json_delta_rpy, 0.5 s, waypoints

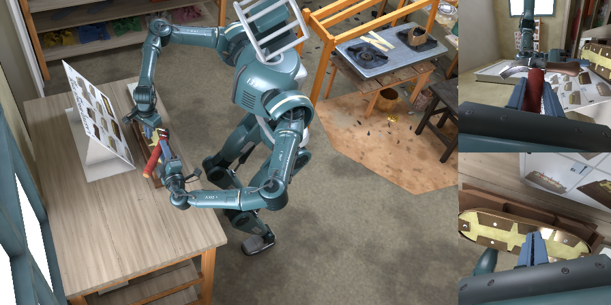R 485 -59 115, -2 0 -100, 51 -86 -1, 2. L 487 133 252, -2 -98 17, 21 -17 -96, 29. Base. Camera 763 1140 1476, -30 -57 -77, -91 40 7

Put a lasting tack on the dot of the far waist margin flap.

{"right": {"position": {"x": 0.1, "y": 0.1, "z": -3.0}, "rotation": {"roll": -0.1, "pitch": 0.1, "yaw": 0.0}, "grip": 0.17}, "left": {"position": {"x": 0.0, "y": 0.0, "z": 0.5}, "rotation": {"roll": -0.2, "pitch": 0.1, "yaw": 0.0}, "grip": 0.00}, "base": {"forward": -0.1, "left": -0.1, "turn_left": 0.0}}
